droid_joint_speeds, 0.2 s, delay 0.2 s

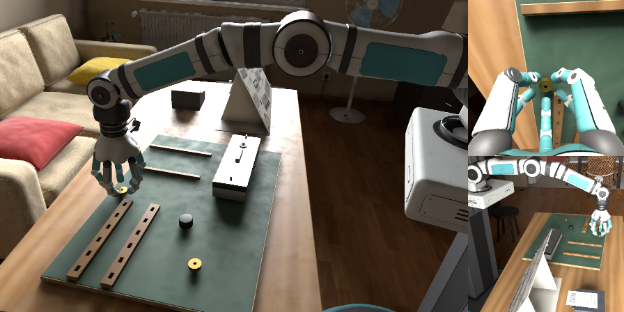R joints -14 77 37 0 66 -121, 779 177 42, 0 0 -100, -70 71 0, 40, tips 0 -29 146, 26 -9 147, 17 22 147, -17 23 147, -27 -9 146. Torso joints 738. Base. Camera 272 752 591, 30 -80 -53, -92 -38 5

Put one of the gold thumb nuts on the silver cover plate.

[0.01, 0.00, 0.02, 0.00, -0.02, -0.01, 0.85, 0.000, 0.019, 0.000, -0.017, 0.007, -0.004, -0.008, -0.014, -0.004, 0.015, -0.017, -0.004, 0.013, 0.008, 0.001, 0.000, 0.000, 0.000, 0.00]
